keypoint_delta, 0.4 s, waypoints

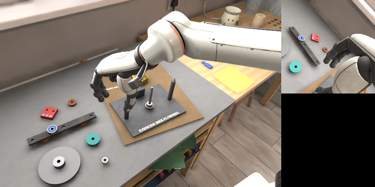R -44 481 447, 0 100 0, -85 0 52, 67, tips 21 22 176, 34 111 178, 9 110 178, -14 57 94, -30 56 84. Base. Camera 641, 5 70 71, 100 -7 0

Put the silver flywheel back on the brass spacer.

R397558409494499485506499516t500500500i500500500m500501500r500500500l501499500 B500500500
